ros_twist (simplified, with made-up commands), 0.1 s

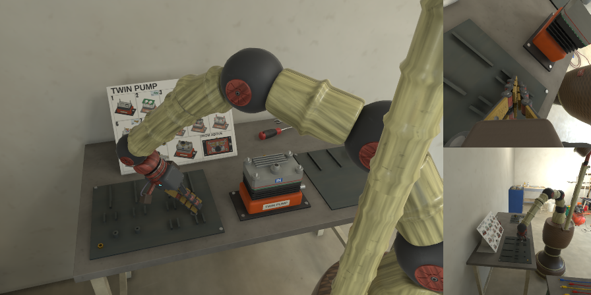R 473 378 832, 5 -55 -84, -64 -66 39, 0. Base. Camera -275 417 1582, 80 -12 -59, -15 -99 0

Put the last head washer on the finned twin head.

twist: {linear: {x: -0.004, y: -0.003, z: 0.000}, angular: {x: 0.04, y: 0.02, z: -0.52}}
gripper: {position: 0.000}
cmd_vel: {linear: {x: 0.000, y: 0.000}, angular: {z: 0.00}}
